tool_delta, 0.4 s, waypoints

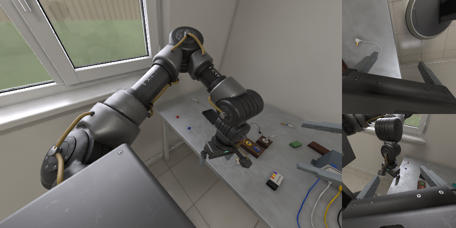R 337 242 165, -73 30 61, 52 -35 78, 110. L 185 465 239, 0 100 0, -97 0 -24, 110. Base. Camera 535, 0 65 76, 100 0 0

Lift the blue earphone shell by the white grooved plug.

R501499501500500500500 L500502500500500500500 B606512632
